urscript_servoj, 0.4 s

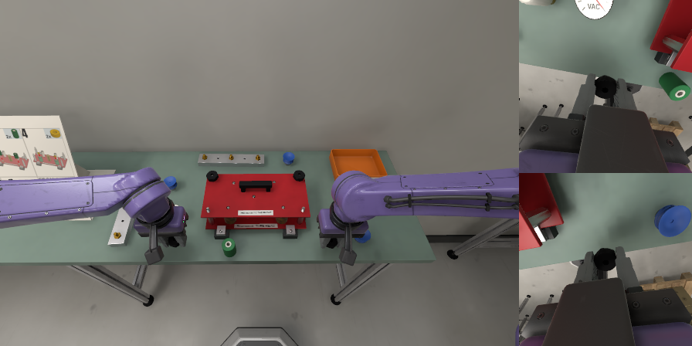R joints 116 53 49 132 -69 -77 95, 364 -181 60, -1 0 -100, 0 -100 0, 30. L joints 117 61 50 134 64 83 -134, 361 208 75, 0 0 -100, 2 -100 0, 30. Torso joints 788. Base. Head 0 52. Camera 126 0 638, 62 0 -78, 0 -100 0
servoj([2.0168, 0.9198, 0.8595, 2.2982, -1.2080, -1.3504, 1.6612]) # right
rq_move(173) # right
servoj([2.0371, 1.0727, 0.8797, 2.3409, 1.1229, 1.4558, -2.3423]) # left
rq_move(174) # left
set_torso([0.788])
set_base([0.000, 0.000, 0.0000])
set_head([-0.0004, 0.9008])

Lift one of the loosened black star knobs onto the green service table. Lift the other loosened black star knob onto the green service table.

servoj([1.9159, 0.8811, 0.8206, 2.2582, -1.3566, -1.2530, 1.6662]) # right
rq_move(253) # right
servoj([1.8999, 1.0177, 0.8260, 2.2867, 1.0255, 1.3109, -2.2552]) # left
rq_move(251) # left
set_head([-0.0028, 0.8998])
